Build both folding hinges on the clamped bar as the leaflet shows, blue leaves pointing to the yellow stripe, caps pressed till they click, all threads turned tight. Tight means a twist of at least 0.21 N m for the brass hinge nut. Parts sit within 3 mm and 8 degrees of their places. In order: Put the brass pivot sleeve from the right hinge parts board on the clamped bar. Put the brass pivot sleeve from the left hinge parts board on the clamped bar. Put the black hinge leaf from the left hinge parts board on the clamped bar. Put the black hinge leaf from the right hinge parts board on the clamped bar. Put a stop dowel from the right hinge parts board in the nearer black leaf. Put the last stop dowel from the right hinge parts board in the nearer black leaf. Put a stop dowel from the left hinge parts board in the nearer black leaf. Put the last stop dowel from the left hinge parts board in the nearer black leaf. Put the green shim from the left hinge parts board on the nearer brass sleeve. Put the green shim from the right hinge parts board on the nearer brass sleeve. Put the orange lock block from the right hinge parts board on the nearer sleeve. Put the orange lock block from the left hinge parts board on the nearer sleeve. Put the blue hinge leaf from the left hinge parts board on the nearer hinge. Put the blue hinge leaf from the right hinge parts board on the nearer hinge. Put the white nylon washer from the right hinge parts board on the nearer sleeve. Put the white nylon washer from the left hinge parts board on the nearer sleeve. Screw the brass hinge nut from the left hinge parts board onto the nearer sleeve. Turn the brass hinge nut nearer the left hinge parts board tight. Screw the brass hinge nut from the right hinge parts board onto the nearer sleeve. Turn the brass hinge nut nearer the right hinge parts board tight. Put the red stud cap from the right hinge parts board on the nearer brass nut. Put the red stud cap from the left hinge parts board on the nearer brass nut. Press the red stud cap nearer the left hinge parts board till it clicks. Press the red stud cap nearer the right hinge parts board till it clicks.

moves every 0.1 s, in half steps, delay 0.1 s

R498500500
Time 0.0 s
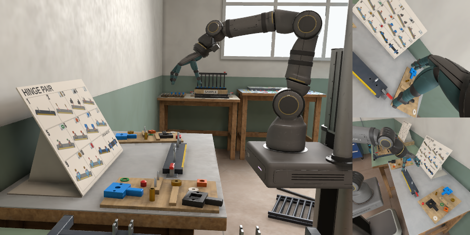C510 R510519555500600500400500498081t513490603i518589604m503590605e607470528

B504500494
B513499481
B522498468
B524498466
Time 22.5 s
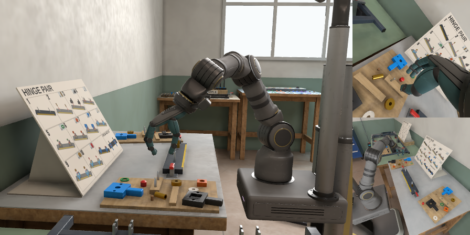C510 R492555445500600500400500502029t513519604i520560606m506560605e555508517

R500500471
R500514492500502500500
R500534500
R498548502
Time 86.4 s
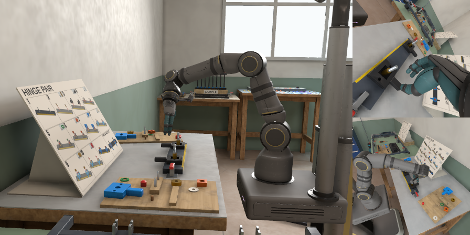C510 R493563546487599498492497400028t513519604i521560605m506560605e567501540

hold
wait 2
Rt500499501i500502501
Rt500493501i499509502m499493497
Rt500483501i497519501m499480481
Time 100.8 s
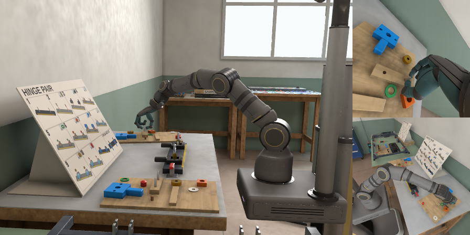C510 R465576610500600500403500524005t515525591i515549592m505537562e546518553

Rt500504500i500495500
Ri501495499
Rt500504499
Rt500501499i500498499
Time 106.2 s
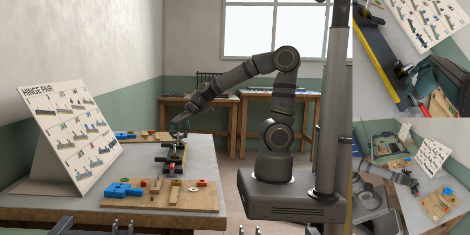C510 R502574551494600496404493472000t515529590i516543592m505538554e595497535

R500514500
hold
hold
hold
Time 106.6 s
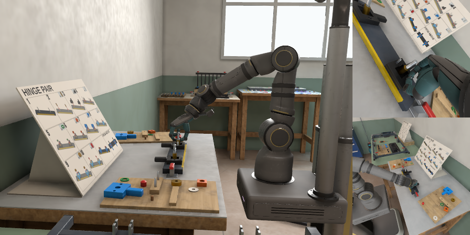C510 R503576551494600495404493472000t515529590i516543592m505538554e594497535

R498502500
Rt500501499i500498499
Rt500499500i500501500
R498498502t500499500
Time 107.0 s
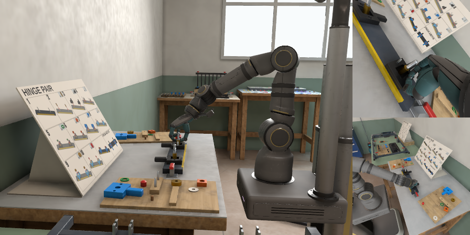C510 R502576551494600495404493472000t515529590i516543592m505538554e594497535

R500486502t500498500i500502500
R500468502t500498500i500502500
R500442500t500496500i499504500
R499426496t499491501i498512500m500499503
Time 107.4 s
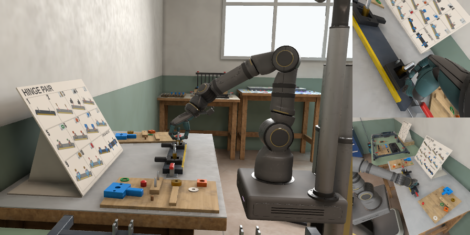C510 R503574551494600496404493472003t515527590i516546592m505538554e595497535

R494430475500504498500t499488501i498515500m500500505
R491450445500506498500t499492501m500500505
R487470407502510498500t499497500m500500505
R482482377502512498500t500501499
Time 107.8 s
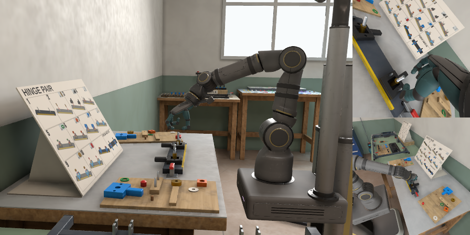C510 R502563546494600496404494474020t514516591i514560592m505537559e600498534

R480492357502512498500
R480496351502514498500
R480500349500514498500
R480500351500514498500
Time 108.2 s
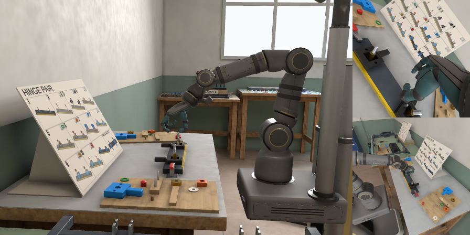C510 R499562523496600498402496481019t514518590i514561592m505537562e602498530

R480504349500514498500
R480504349500514498500
R480506349500514498500
R480508349500514498500
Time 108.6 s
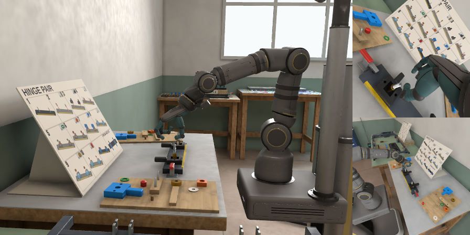C510 R495562498497600500401497489019t514518590i514561592m505537562e597498526

R480508349500514498500
R480506349498514498500
R478508349498514500500e346532500
R477512353498514500500e355548468
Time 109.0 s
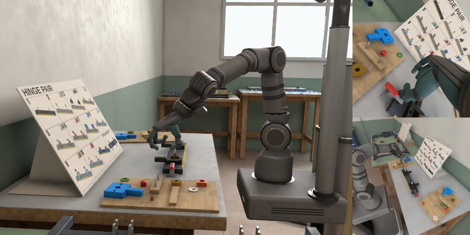C510 R492564473500600500400500496019t514518590i514561592m505537562e578498528

R479522365500512500500e380556441
R484528385500512500500e407560433
R489532414500510500500
R492530440
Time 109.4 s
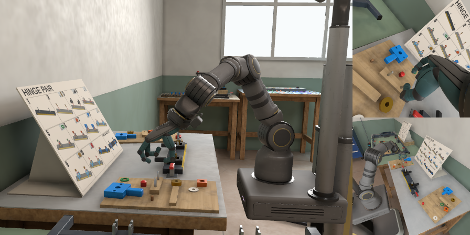C510 R489567451500600500400500504019t514518590i514561592m505537562e556506521

R495526468500504500500
R497518486
R499510496
R500504500
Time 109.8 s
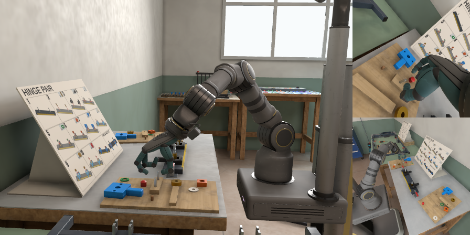C510 R488571445500600501400500506019t514518590i514561592m505537562e551512515

hold
hold
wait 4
R499498504
hold
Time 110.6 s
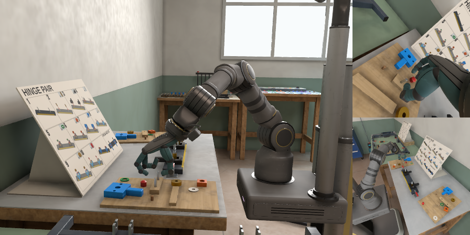C510 R488572445500600500400500506019t514518590i514561592m505537562e551512515

hold
R500498502
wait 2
R500510502t501505501i501495500
R498522502
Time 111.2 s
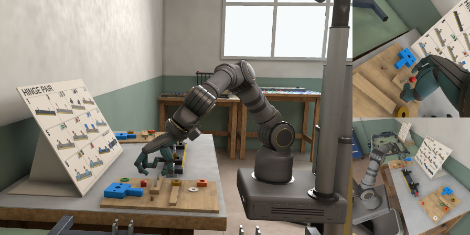C510 R488572445500600500400500506019t514518590i514561592m505537562e551512515

R499526504t501504500i501495500
R498522502t500502500i500495500
R500514502t500501500i500495500
Rt500502500i501495500
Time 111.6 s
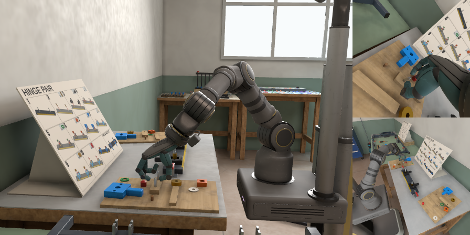C510 R488575445500600500400500506011t515522591i515555592m505537562e550512514

Rt500503500i501495500
Rt500504500i501495500
Ri500495500
Rt500503500i500495500
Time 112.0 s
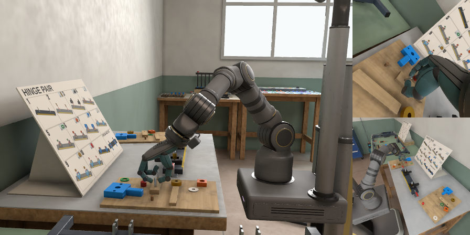C510 R488576445500600500400500506005t515526591i516549592m505537562e550513514

Rt500503499i500495499
Rt500503499i501495499
Rt500504499
Rt500501499i500499499
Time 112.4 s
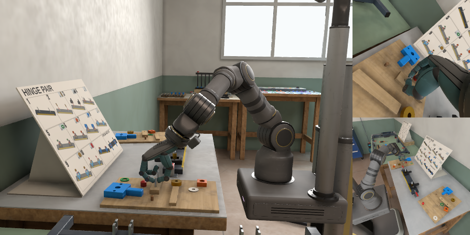C510 R488576445500600500400500506000t515528591i516544592m505537562e550513514

Rt500503498i500497498m500499499
R498498502m500500497
R498496502t501504498i501496498
R498492502m500500497
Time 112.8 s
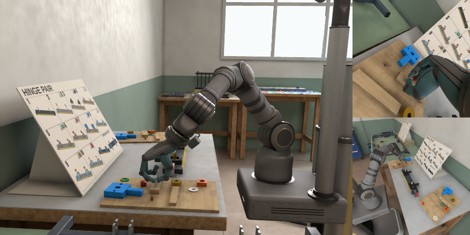C510 R488576445500600500400500506000t514529590i516544591m506537560e550513514

R500486502m500500497
R500482502
R500476502m500500497
R501470504
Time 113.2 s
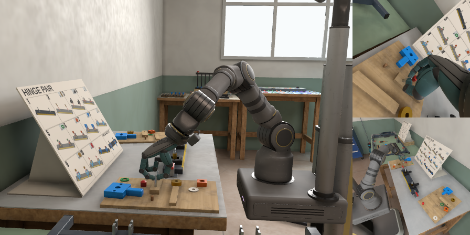C510 R488574445500600500400500506000t515529590i516544591m506537557e550512514

R502458508498492500500
R502446518498484502500
R509436547498472502500
R516432578500462502500
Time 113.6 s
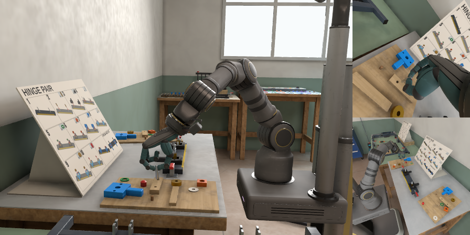C510 R488567447499600500400499501000t515529590i516544591m506537555e552510516

R523442608501456504500
R527456619501454504500
R527474617501458504500
R523486610502462502500
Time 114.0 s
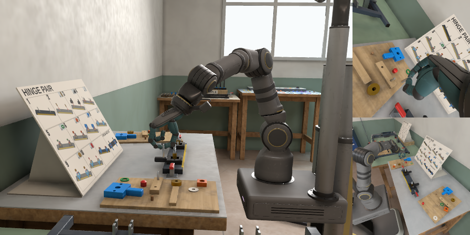C510 R492558463498600499403497476000t515529590i516544591m506537555e568500528

R518492607502464502500
R518492615501462504500
R520494616497458505500
R520504606495460505500
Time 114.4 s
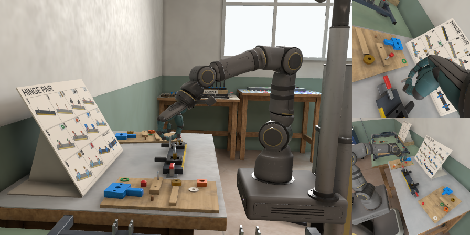C510 R496557482496600500410497456000t515529590i516544591m506537555e590497524

R515522583497466503500
R508540552
R503552524
R502554508
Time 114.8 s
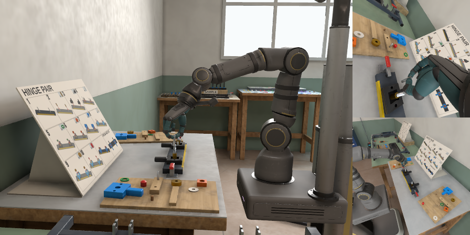C510 R498561494494600497419494442000t515529590i516544591m506537555e596497526

R500546502
R498534502
R498524502
hold
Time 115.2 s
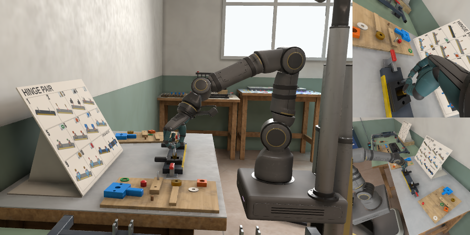C510 R498568495495600498419494441000t515529590i516544591m506537555e593497527

hold
R500500500
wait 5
R500502502
R500504502
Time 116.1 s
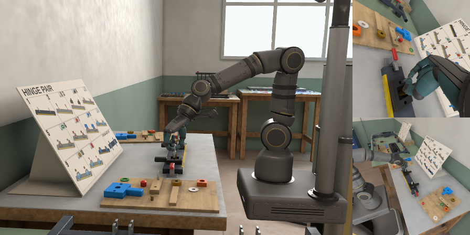C510 R499569495495600498419494441000t515529590i516544591m506537555e593497527

R500506500
R500506500
R498506500500498502500
R498504502
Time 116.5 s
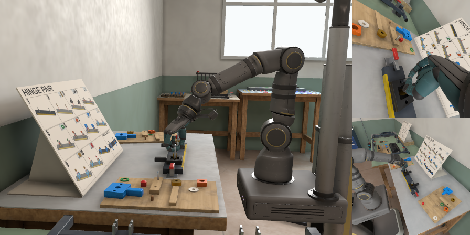C510 R499570495495600498419494441000t515529590i516544591m506537555e593497527

R498504502
R498506502500500500500
R498508502
R498510500
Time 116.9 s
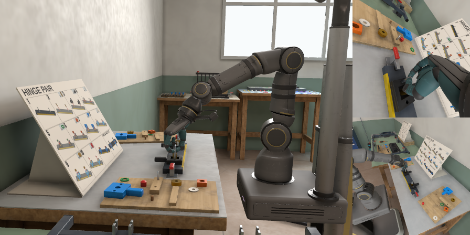C510 R499571495494600498420494441000t515529590i516544591m506537555e592497527

R498512500
R498514500
R498514502
R498514502t501503500i500496498m500501499
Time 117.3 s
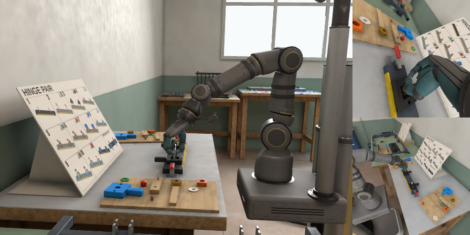C510 R498573495494600498420494440000t515529590i516544591m506537555e591497527

R498514502
R498512502
hold
Rt500502499i500497498
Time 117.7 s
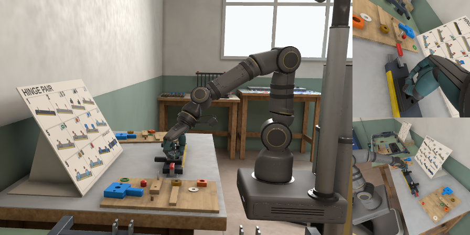C510 R498575495494600498420494441000t515529591i516543591m506538554e590497528

Ri500498499m500499501
R500500500m500499502
hold
Rm500500502
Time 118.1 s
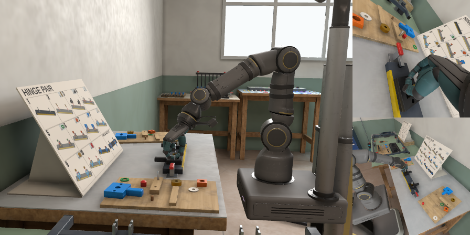C510 R498576495494600498420494441000t515529591i516543592m506537555e590497528

hold
R498500500
hold
hold
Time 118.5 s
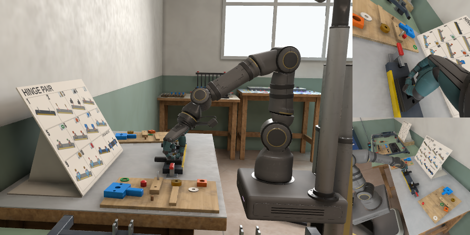C510 R498576495494600498420494441000t515529591i516544592m506537557e590497528

R498502500t500501500i500498499
Rt500501500i500499500
Rt500499500i500501500
R500498500t500498500i500502500
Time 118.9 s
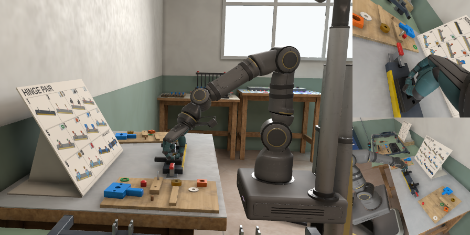C510 R498576495494600498420494441000t515528591i516544592m506537557e589497528

R500486502t500497500i500503500
R500470502t500497500
R498444502t500493501i499510500m500500502
R498426498t499489500i498514499m500500503
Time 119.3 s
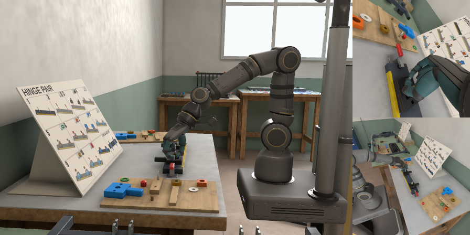C510 R498574495494600498420494441003t515526591i516546592m506537557e590497528

R493428479t499491500i498513499m500500504
R487444454502500498500t499496499m500500503
R477470419501500496500m500500503
R469488392503500493500
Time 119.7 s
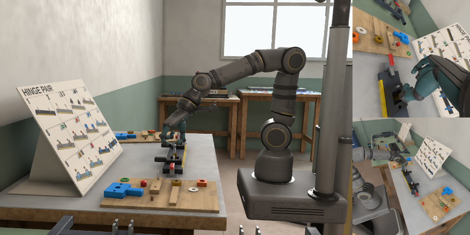C510 R498563492494600498420494441019t514516591i514560591m506537561e593497526

R465502373501500494500
R464512369
R466522379499500496500
R472532398
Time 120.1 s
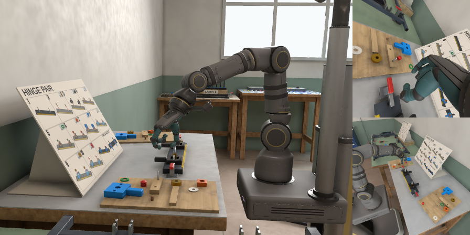C510 R492563473498600500420498440019t514517590i514561591m506537562e579498528

R479538427500500498500
R487540454
R493532477
R498524492500500498500
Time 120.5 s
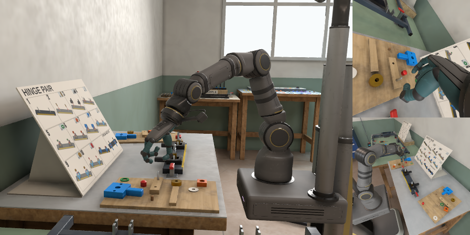C510 R488568458499600500420500440019t514517590i514561591m506537562e565502527

hold
hold
hold
R498500502
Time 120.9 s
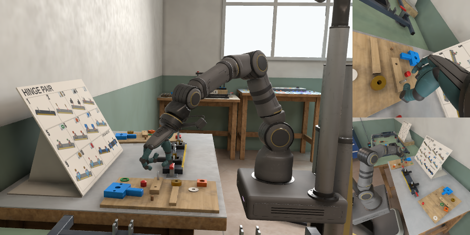C510 R488571457500600500420500440019t514517590i514561591m506537562e563502526

hold
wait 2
R500512500t500503500i500498500
R500522500t501505500i501495500
R500528500
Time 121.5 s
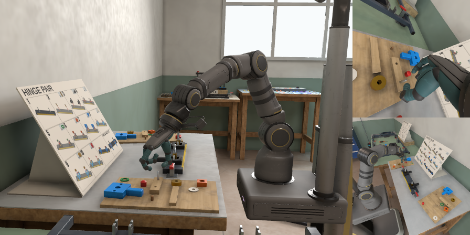C510 R488572457500600500420500440018t514518590i514560591m506537562e563502526

R498524502500500502500i500495500
Rt500502500i500495500
R500508502t500502500
R500502502t500502500i501495500
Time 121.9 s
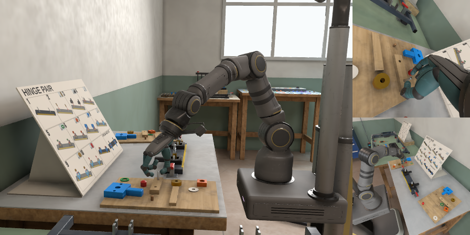C510 R488576457500600500420500440010t515522591i515554591m506537562e562503525

Rt500503500i500495500
Rt500503500
Rt500504500i500495500
Ri501495500
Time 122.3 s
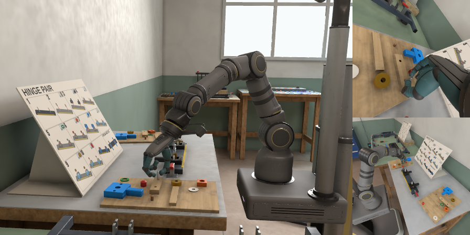C510 R488576457499600500420500440005t515526591i515549592m506537562e562503525

Rt500503500i501495500
Rt500503500i501495500
Rt500504500
Rt500501499i500499499
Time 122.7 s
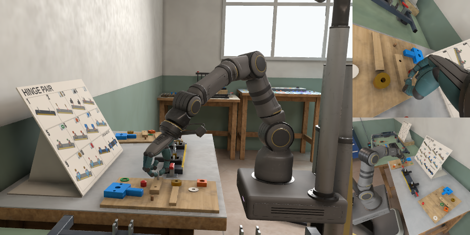C510 R488576457499600500420500440000t515528591i516544592m506537562e562503525

Rt500503497i500497497m500500497
R498496502
R498492502t501505498i501496498
R498486502m500500497
